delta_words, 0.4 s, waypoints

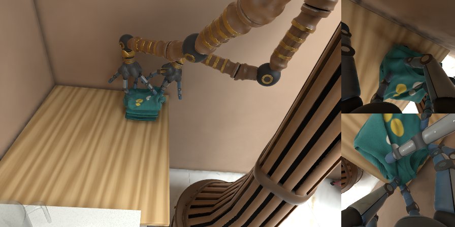R 33 716 1087, -34 94 6, 6 -4 100, 0, tips 0 -6 182, 116 0 177, 0 13 183, -123 0 175. L -140 730 1080, 9 100 3, 36 -6 93, 46, tips 0 33 179, 146 0 158, 0 -33 179, -146 0 158. Camera 827, 7 63 77, 99 -12 0

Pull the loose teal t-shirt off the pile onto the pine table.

R up 3 near 1 cw 3t500519490i500500500m500472483r494500496 L left 3 up 2 tipnear 2 ccw 4 tipleft 1 open 11t500507500i501500500m500493500r499500500
